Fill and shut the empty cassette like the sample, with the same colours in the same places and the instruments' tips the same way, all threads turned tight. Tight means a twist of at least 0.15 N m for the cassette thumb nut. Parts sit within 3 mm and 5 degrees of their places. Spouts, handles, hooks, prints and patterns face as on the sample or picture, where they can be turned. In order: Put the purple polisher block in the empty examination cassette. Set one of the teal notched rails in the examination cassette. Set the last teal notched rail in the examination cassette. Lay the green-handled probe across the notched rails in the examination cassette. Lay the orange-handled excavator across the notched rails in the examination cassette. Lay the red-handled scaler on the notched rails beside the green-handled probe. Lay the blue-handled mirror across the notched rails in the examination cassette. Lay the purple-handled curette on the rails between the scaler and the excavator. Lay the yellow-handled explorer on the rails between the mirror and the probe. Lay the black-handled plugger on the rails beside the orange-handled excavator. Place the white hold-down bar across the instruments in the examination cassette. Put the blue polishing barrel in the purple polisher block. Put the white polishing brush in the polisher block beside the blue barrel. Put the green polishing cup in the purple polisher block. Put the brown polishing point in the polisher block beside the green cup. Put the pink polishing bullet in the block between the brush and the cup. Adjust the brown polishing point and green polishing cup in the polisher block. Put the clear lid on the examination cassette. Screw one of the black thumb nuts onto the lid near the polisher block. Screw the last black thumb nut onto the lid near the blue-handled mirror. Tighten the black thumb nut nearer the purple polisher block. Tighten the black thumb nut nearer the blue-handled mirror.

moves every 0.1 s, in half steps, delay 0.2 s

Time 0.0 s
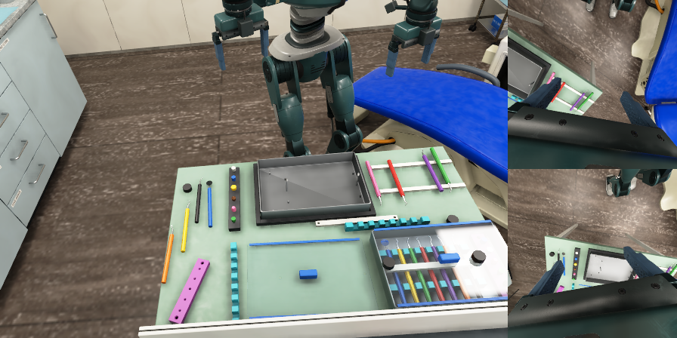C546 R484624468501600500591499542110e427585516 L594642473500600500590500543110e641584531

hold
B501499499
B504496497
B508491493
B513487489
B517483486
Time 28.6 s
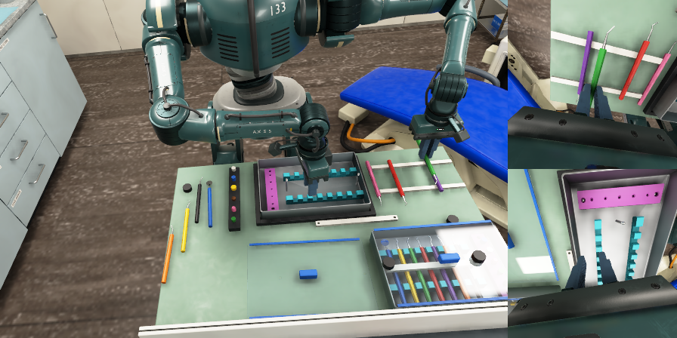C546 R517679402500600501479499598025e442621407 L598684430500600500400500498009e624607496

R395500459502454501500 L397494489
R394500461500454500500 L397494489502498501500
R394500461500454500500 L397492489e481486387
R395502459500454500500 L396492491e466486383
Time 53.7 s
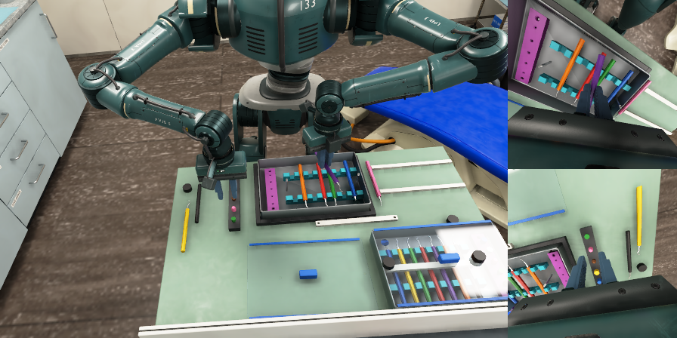C546 R466675397501600501400501499024e401613434 L530680422501600501597499525009e600601413

R408520472 L497528500
R427538479 L500512500500500500500
R454546487
R482540494
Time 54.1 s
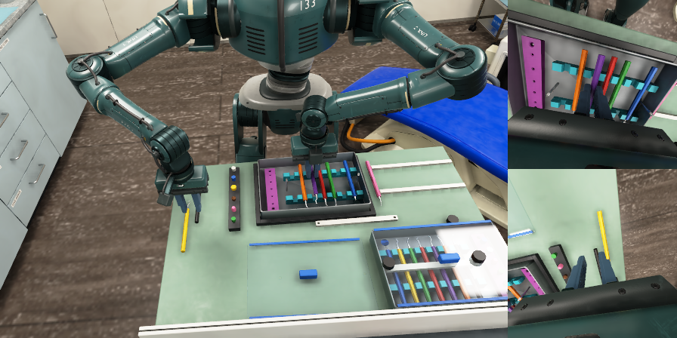C546 R445678390501600500400501499024e393613443 L525689422500600500600500504009e593606410

R496526499
hold
hold
hold
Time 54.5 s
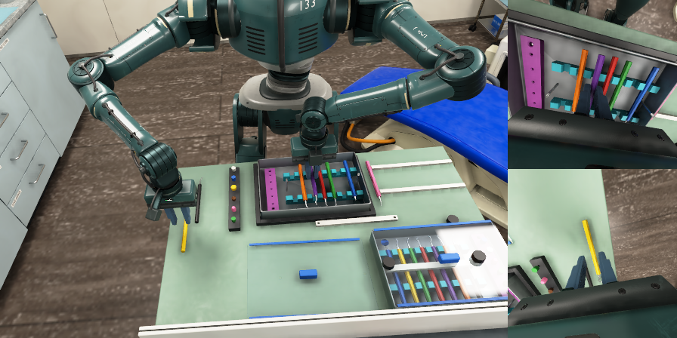C546 R439686388501600500400501499024e392616445 L525689422500600501600500503009e592607410

hold
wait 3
R501508498e502498497 L500506500
R501516498e504500495 L500512500
R501526498e505504494 L499518502
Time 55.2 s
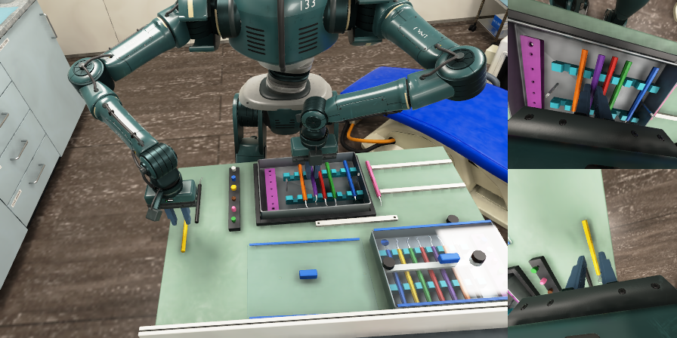C546 R439687388501600500400501499024e392616445 L525689422500600501600500504009e593606410

R501532498e506512495 L499520502
R501532498500498500500 L498518499
R500528500 L501514498
R498522499 L500508500
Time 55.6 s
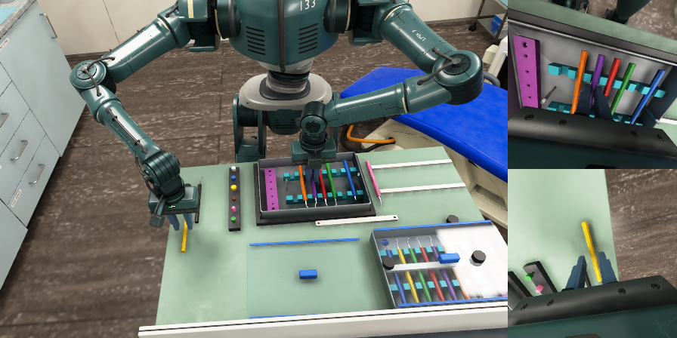C546 R439693388501600500400501499024e393617444 L524693422500600501600500504009e592609410

R500516500
R500510500
L502502501
hold
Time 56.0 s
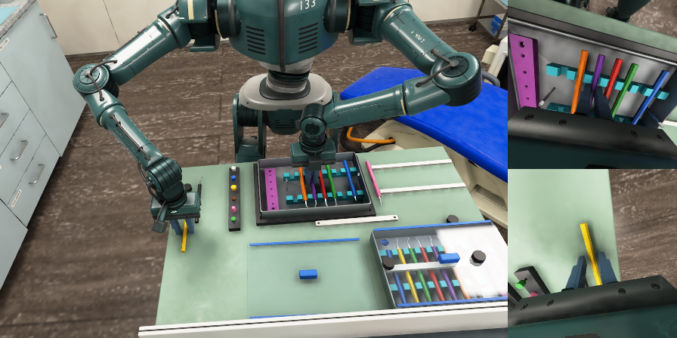C546 R439697388501600500400501498024e394619443 L524694422500600500600500504009e591610410

hold
R500500500500500500476 L500502500502500501510
L500502500502500501507
hold
hold
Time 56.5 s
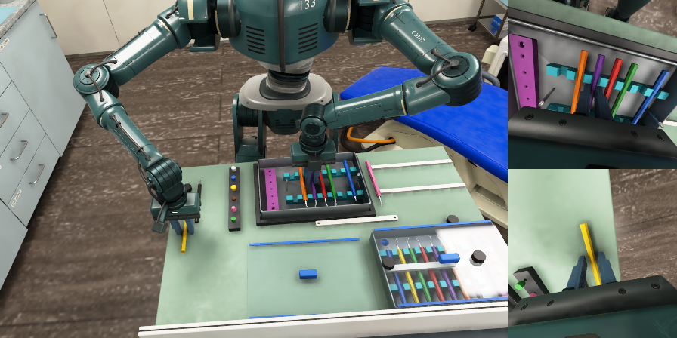C546 R439697388501600500400501498018e394619443 L524695422500600500600500503014e592610410

hold
hold
R500492500 L500492500
R500478500 L500480500
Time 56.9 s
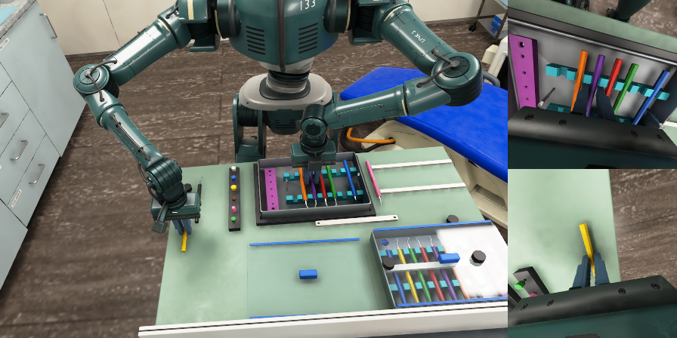C546 R439697388501600500400501498009e394619443 L524695422499600501600501504016e592610410

R506456502500506500500 L502458497500496500503
R516432505500516500500 L507434488501486498500e516454502
R543432513500536500500 L516428467501462498500
R577456524500566500500 L529442439500428500500
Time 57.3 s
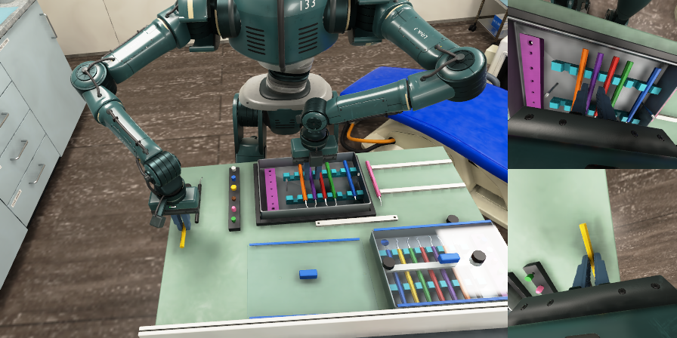C546 R440690388501600500400501501009e393618444 L525688422499600501600501506019e593607410

R601480533502586501500e535504461 L538460421500406500500
R609492536502592501500e541506456 L542472413500398500500
R610496534500594500500 L541476411500396500500
R609498536500596500500 L541476411498396499500
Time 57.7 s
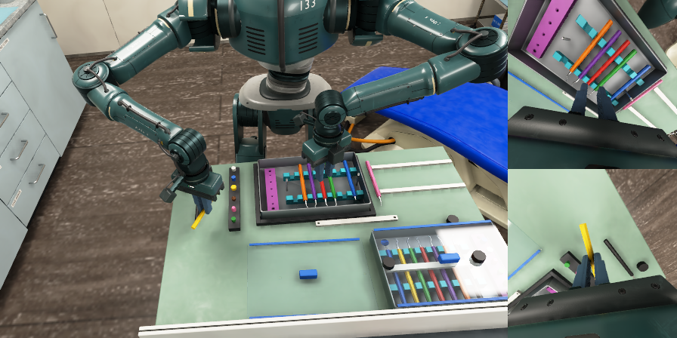C546 R457682394500600501413500550009e396616440 L531676408499600501581500558019e601600414

R609498536500596500500 L539484417500400497500e514490508
R608498533500596500500 L535498426500410500500e503496502
R610498534500596500500 L526512444500434500500
R609498536498596499500 L512526474500468500500
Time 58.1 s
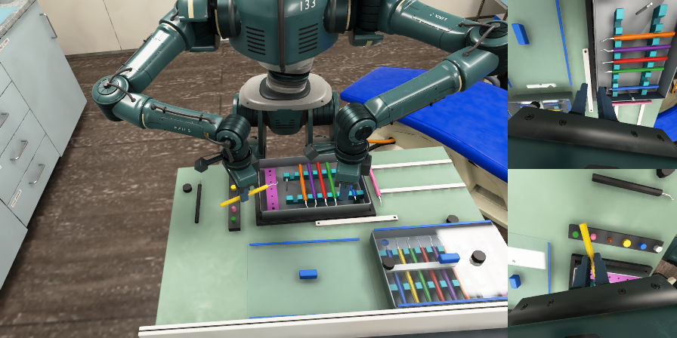C546 R481681402500600501467499594009e409620430 L540672390500600501518500598019e607598417

R609498536498596499500 L502524494
R607498535500596500500e595524475 L500510500
R607498535500594500500e599522480 L500502500
R608496533498594499500e601526490
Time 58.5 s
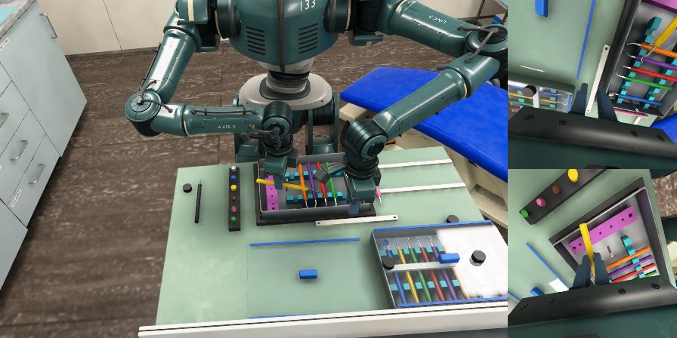C546 R504681410500600501537499593009e428627422 L543677384499600501495499600019e607600417

R610496534498596499500e604528499
R609498536501596498500e606522506
R598510533501586498500
R579530525498572499500
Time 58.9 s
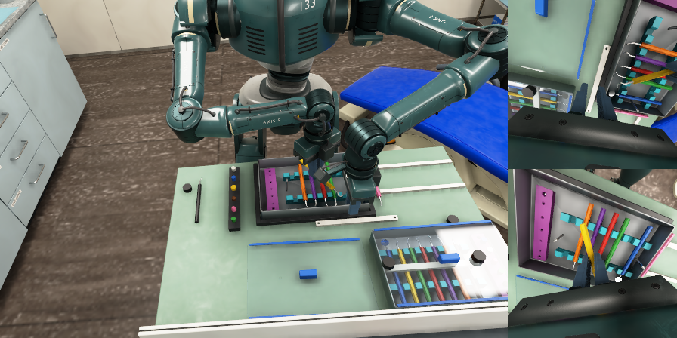C546 R528680418500600501589500546009e451632420 L543677384499600500496500600019e607600417

R552542517498548499500 L500500500
R524540508500522500500
R504528501500506500500
hold
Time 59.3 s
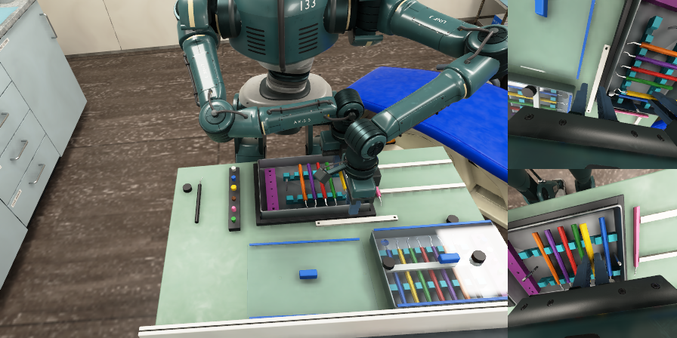C546 R543687423500600502600500503009e468637424 L543677384499600500496500600019e607600417

hold
hold
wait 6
R502506501
R502512501
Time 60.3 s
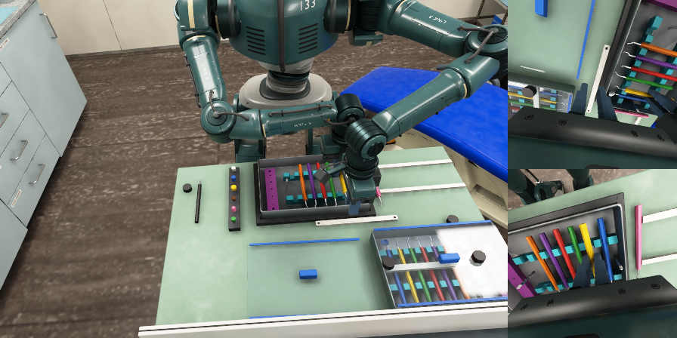C546 R543689423500600501600500502009e468639425 L543677384499600500496500600019e607600417

R502518501
R500520500
R500518500
R500514500
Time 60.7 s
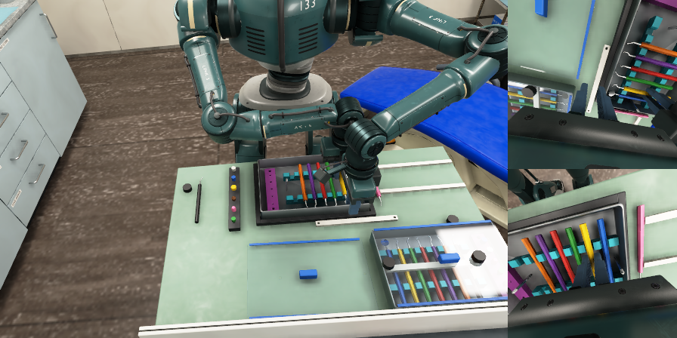C546 R543692423500600501600500502009e468640425 L543677384499600500496500600019e607600417

hold
hold
R499502502500500500500
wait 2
R500502500500500500510
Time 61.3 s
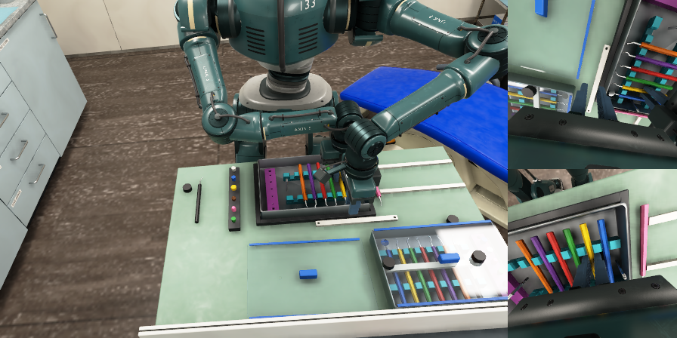C546 R543694423500600501600500502009e468641426 L543677384499600500496500600019e607600417

R500502500500500500507
hold
hold
R500498500
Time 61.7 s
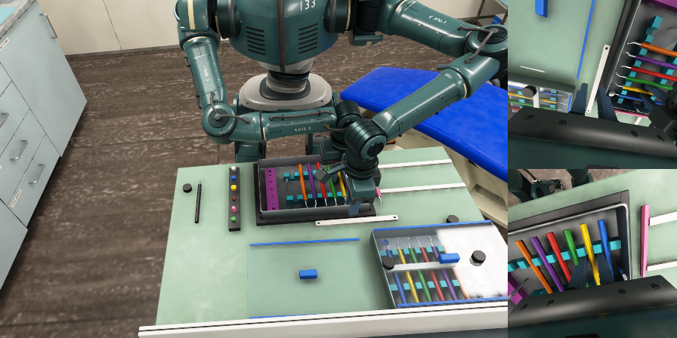C546 R543695423500600501600500502019e468641426 L543677384499600500496500600019e607600417

R500488500
R498472499 L500498500
R496448499 L500490500
R487430497500500500508 L499484502
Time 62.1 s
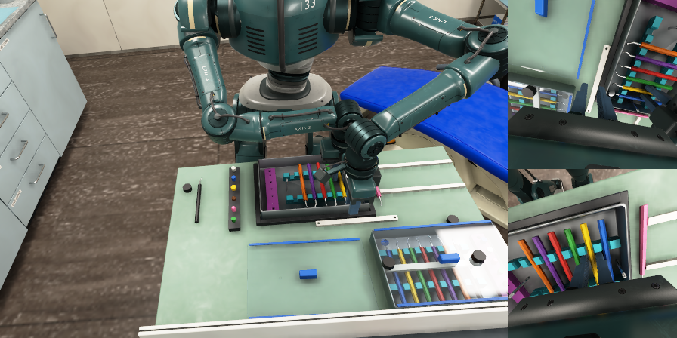C546 R543693423500600501600500502016e468641426 L543677384499600500496500600019e607600417

R456436494e460474479 L494494511
R422456490 L487512520
R401478487 L485538519
R397492486e396478491 L489552514
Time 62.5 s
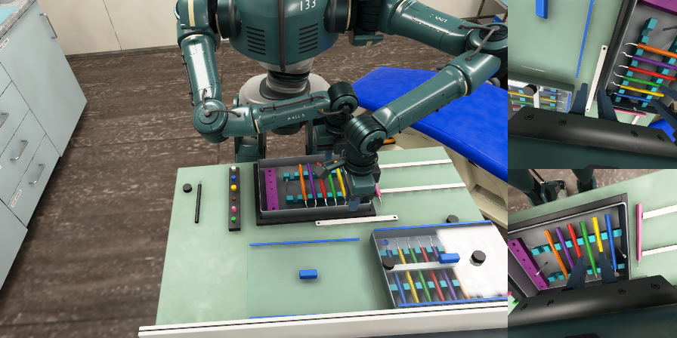C546 R536680422500600501600500502024e464636423 L542675386499600500496500600019e607599417

R396500488e391470497 L495546506
R394502487 L499530502
R393502488 L499514502
R394500487
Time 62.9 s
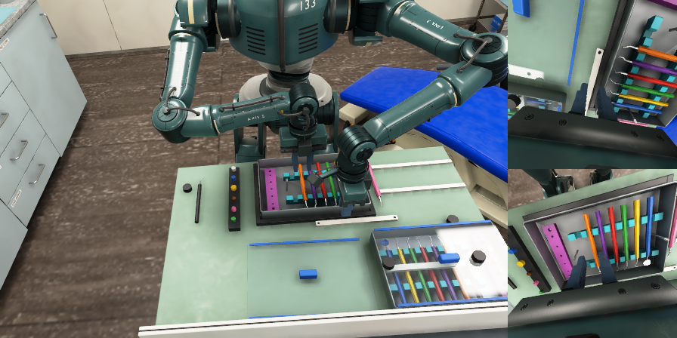C546 R514678419501600500600499502024e442632421 L540684388499600500496500600019e605604415

R396500488
R396502488
R394502487
R394500487
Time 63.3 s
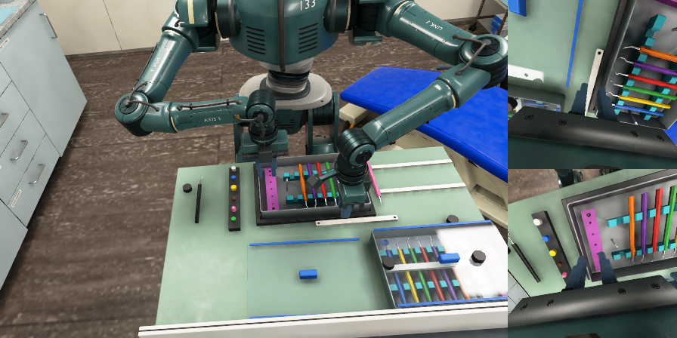C546 R491678416501600500600499502024e419631427 L540686388499600500496500600019e605604415

R394500487
R394500487e426470564
R394500487e434472566
R399502487e446482567
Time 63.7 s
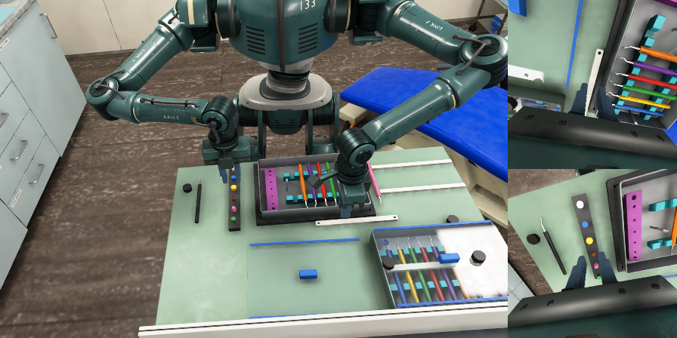C546 R468678413501600500600499502024e400627440 L540685388499600500496500600019e605604415

R415522490
R438540492
R467542497
R490532500
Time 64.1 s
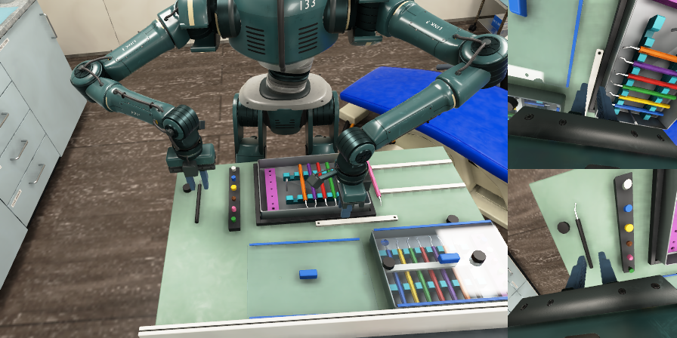C546 R448681410501600500600499502024e388622454 L540685388499600500496500600019e605604415

R500518500
hold
hold
hold
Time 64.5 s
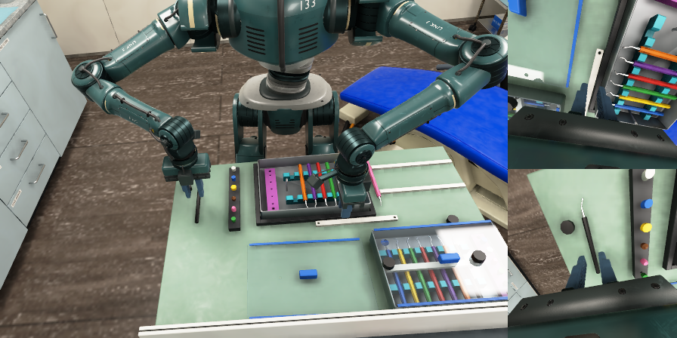C546 R445687410501600500600499502024e386624457 L540685388499600500496500600019e605604415

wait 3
R500506500
R500514500
R500526500
R500532497
R500532500
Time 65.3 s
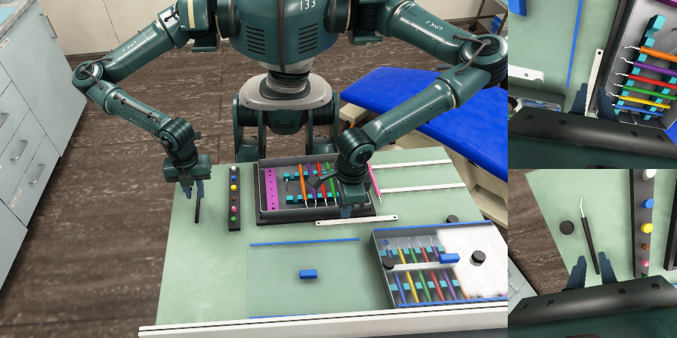C546 R445688410501600500600499501024e387624457 L540685388499600500496500600019e605604415

R500528500
R500522500
R500518500
hold
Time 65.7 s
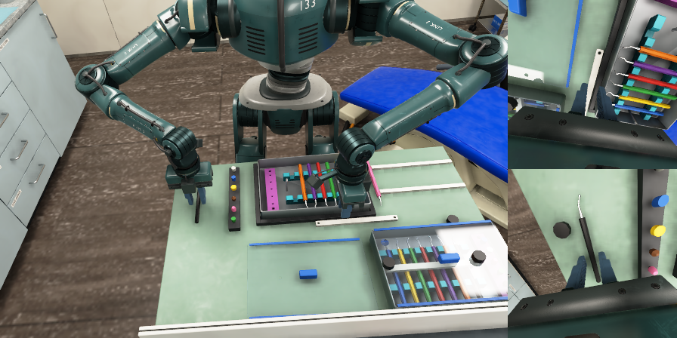C546 R445695410500600500600500501024e388627457 L540685388499600500496500600019e605604415

hold
hold
R500500500500500500476
hold
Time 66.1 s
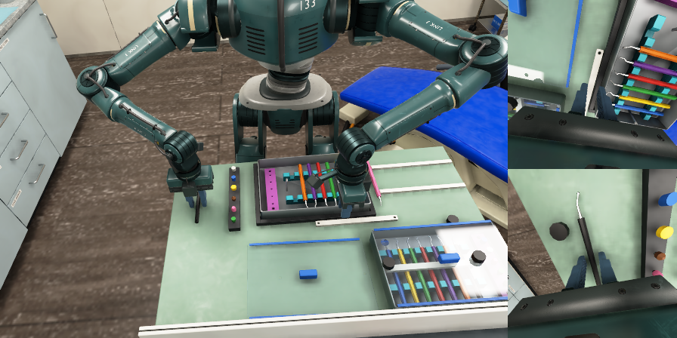C546 R445697410501600500600499501024e388628457 L540685388499600500496500600019e605604415

hold
hold
hold
hold
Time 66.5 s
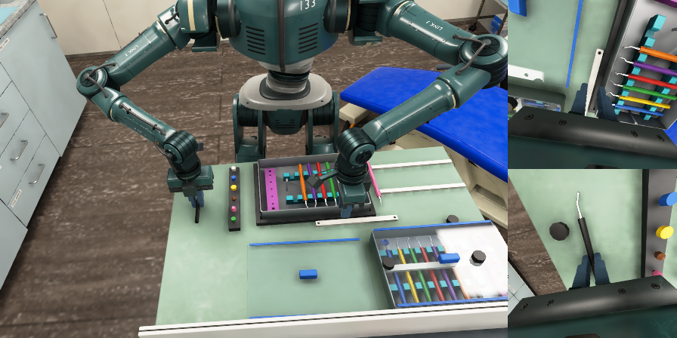C546 R445697410501600500600499501009e388628457 L540685388499600500496500600019e605604415

R500494500
R500482500
R507464500500490500500
R523446503500470500500
R542446507502444501500
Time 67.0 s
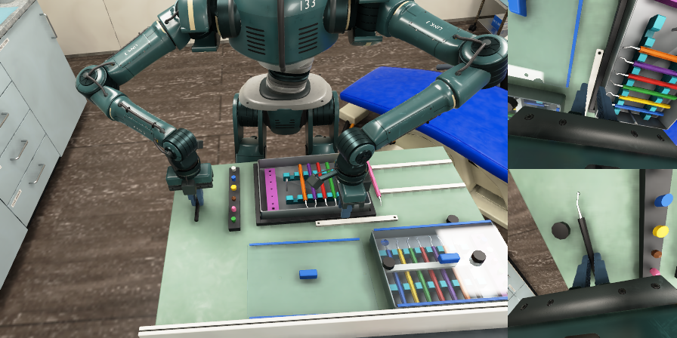C546 R445695410500600500600500502009e388627457 L540685388499600500496500600019e605604415

R558460510502420501500
R567474511500406500500e529494452
R571478512501402498500e533494450
R571478512501402498500e539496449
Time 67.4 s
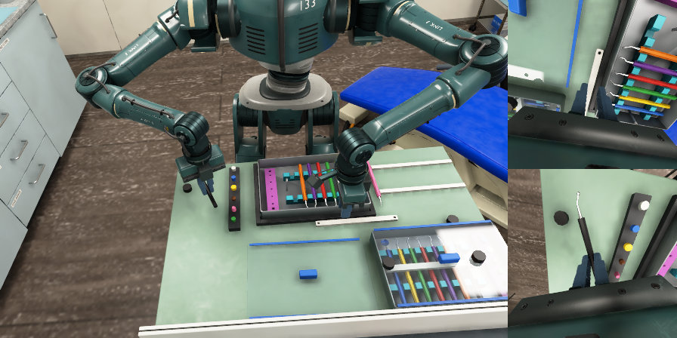C546 R455685411500600500587500549009e390625451 L540685388499600500496500600019e605604415

R573478513500402500500e543496447
R571478512500404500500e547496448
R571478512500402500500e549492449
R571478512501402498500e553488450
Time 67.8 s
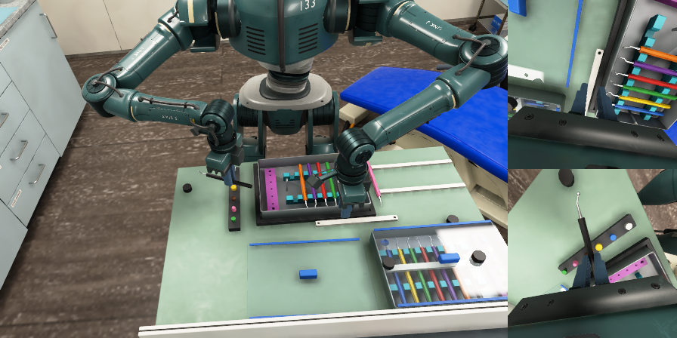C546 R471680414500600500532500595009e399624440 L540686388499600500496500600019e605604415

R571480512501402498500
R571480512500402500500
R571478512498402499500
R571480512500402497500
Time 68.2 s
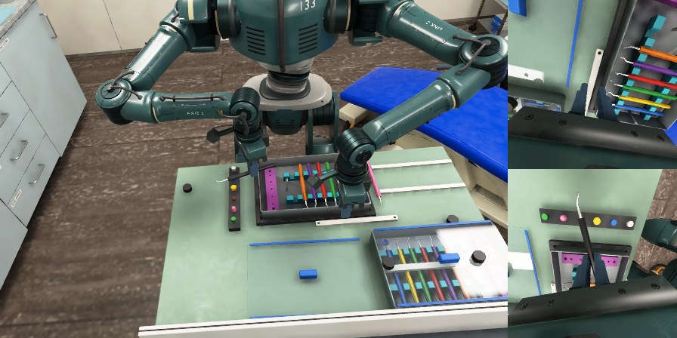C546 R486675417500600501459499591009e411622429 L540685388499600500496500600019e605605415

R571484512500402500500
R570502511500406500500
R565530510500410500500
R550556508500430497500
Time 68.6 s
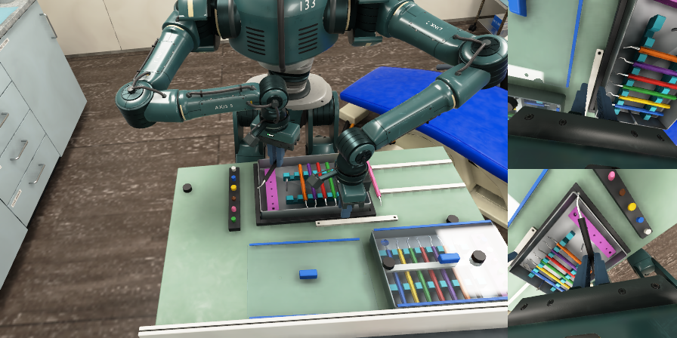C546 R502671420500600500408500540009e425619421 L540685388499600500496500600019e605605415

R524572506500464497500
R506566502498488499500 L500500500
R502548501500496500500
R502526501
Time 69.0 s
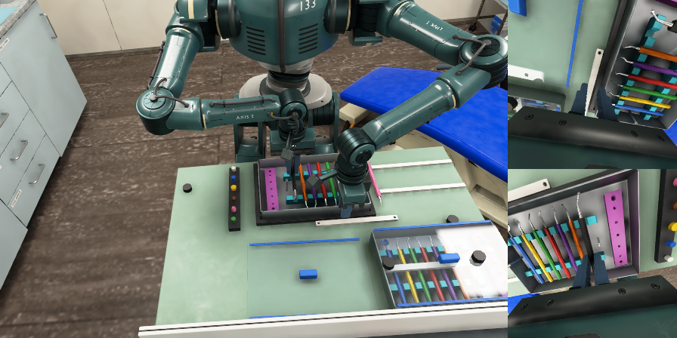C546 R511684422500600501400500499009e435623419 L540685388499600500496500600019e605605415

R500510500
hold
hold
hold
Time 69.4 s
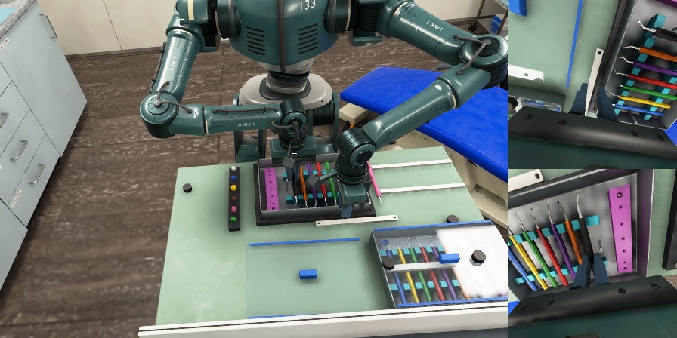C546 R511689422500600501400500498009e436627420 L540685388499600500496500600019e605605415

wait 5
R500504500 L510502500500500500507
R500510500 L520506500
R500518500497500500500 L537512501
R500522500 L553518500
R502518501500500500500 L563520500
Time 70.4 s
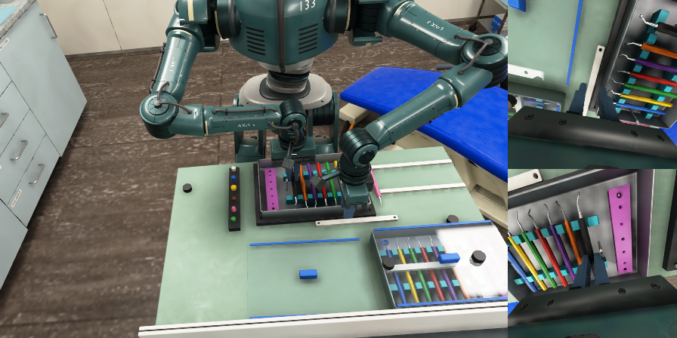C546 R511690422500600501400500498009e436627420 L542686388499600500496500600026e606605416

R500512500 L564520502e542496530
R500506500 L564520502
L562520502
L547522501
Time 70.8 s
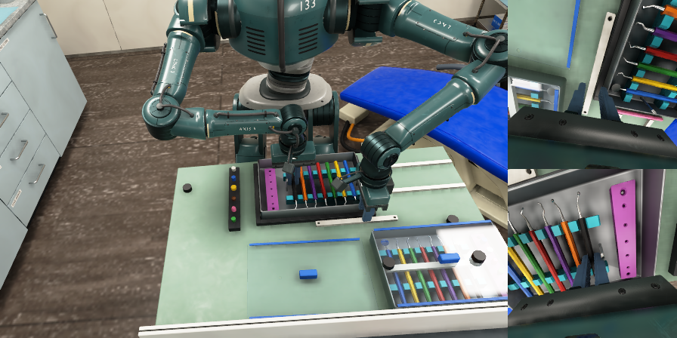C546 R511694422500600500400500498009e436629420 L555690389499600500496500600026e615605422

L532524502
L516522499
L506520499498502499500
L500512500
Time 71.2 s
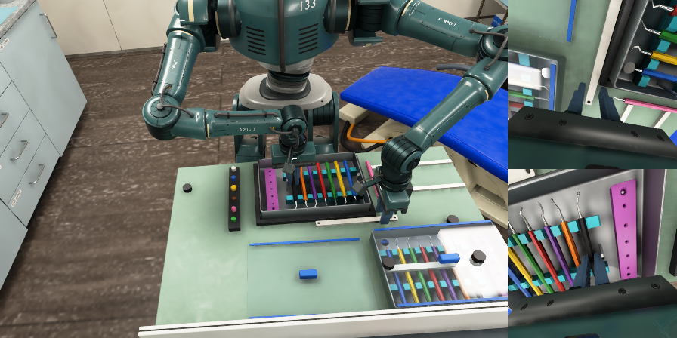C546 R511694422500600500400500498009e436629420 L565695389499600500496499600026e621607427

L500504500500500500500
hold
hold
R500500500500500500510 L499500502500500500474
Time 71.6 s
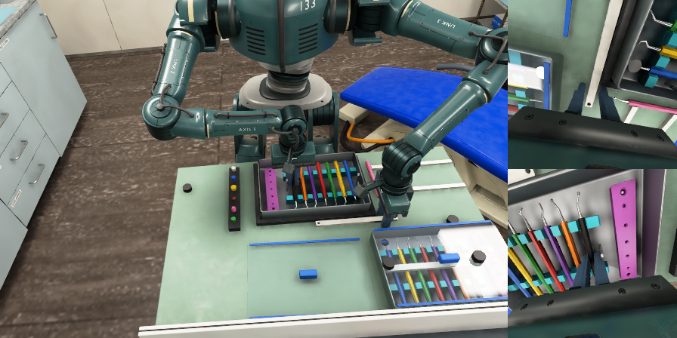C546 R511694422500600500400500498009e436629420 L566698389499600500497500600026e620608427

R500500500500500500507
L500500500
hold
hold
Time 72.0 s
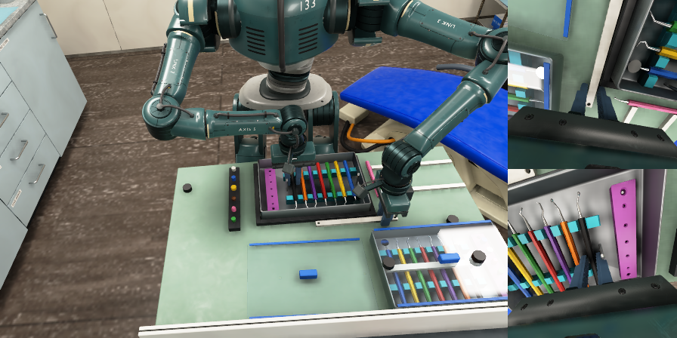C546 R511694422500600500400500498019e436629420 L566698389499600500497500600015e620608427

hold
R500498500 L500498500
R500488500 L500486500
R498474499 L500468500
R494448501 L498440503
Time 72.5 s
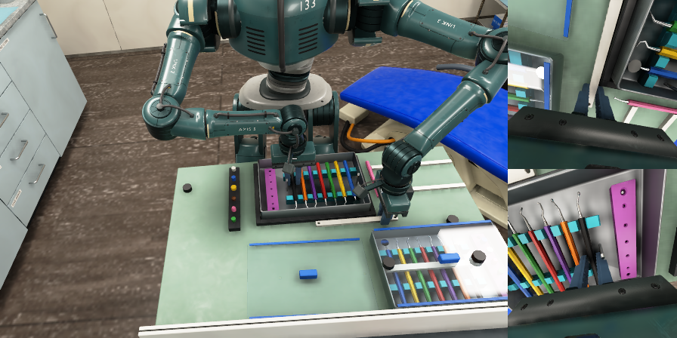C546 R511694422500600500400500498016e436629420 L566697389499600500497500600013e620608427

R485428503500500500510 L490418513
R452436506e450458502 L475420539
R421454510 L459438569
R402474513 L447464588501500498500e494482495
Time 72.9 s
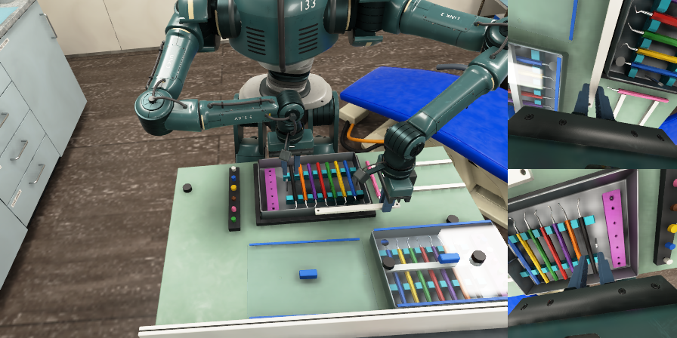C546 R508682422500600500400500498024e434624419 L565683391499600500497500600013e623603430

R395488515 L444486593e487488485
R395494515 L446504587
R398498515502500501500 L454516576
R415520512 L472526546
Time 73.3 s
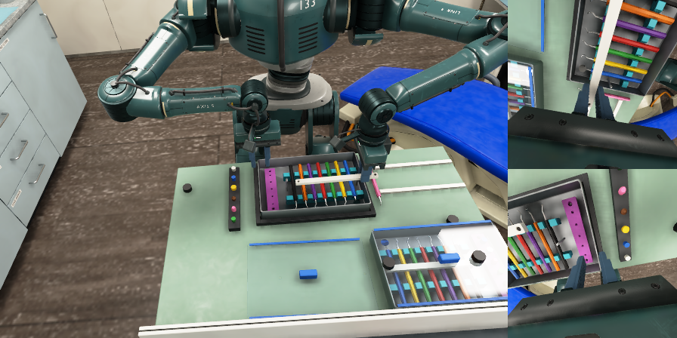C546 R487676425501600500400501498026e414618426 L553677410500600500497500600013e622599429

R438540508 L489530517
R468542506 L499520502
R489532501
R500518500
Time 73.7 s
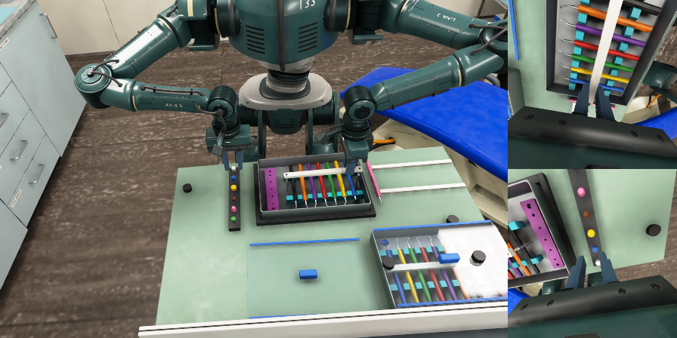C546 R470682427500600500400500498026e397617439 L548682418500600500497500600013e618603425

hold
hold
hold
hold
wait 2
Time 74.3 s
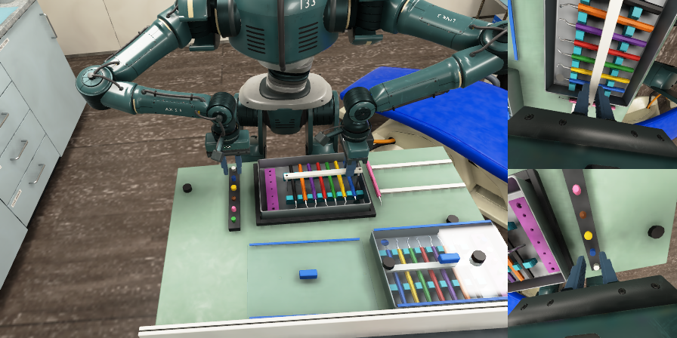C546 R470685427500600500400500498026e397619440 L548682418500600500497500600013e618603425

R498508499 L500506500
R498518499 L500512500
R498524499 L499520502
R498526499 L500526503
R500524500 L502530501
R500520500 L500532500
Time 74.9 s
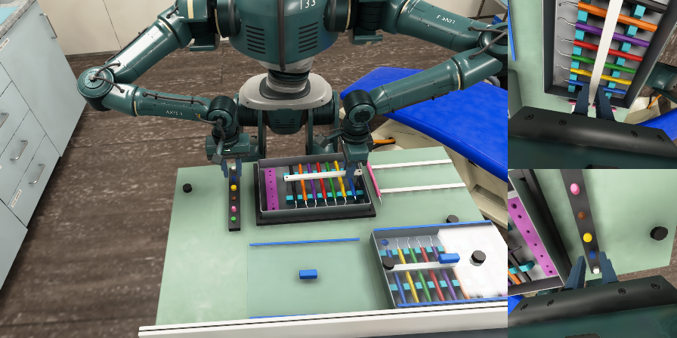C546 R469688427500600500400500499026e397620440 L548685418500600500497500600013e618604425

R500512500 L500526500
L500516500
L500508500
hold
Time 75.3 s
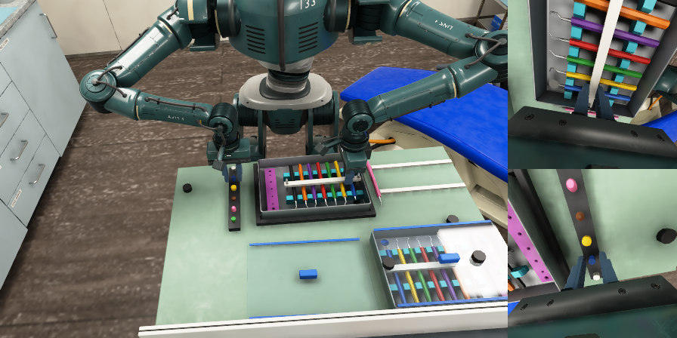C546 R469692427500600500400500498026e397622441 L548691418500600500497500600013e617608424

hold
R500500500500500500474 L500500500500500500510
L500500500500500500507
hold
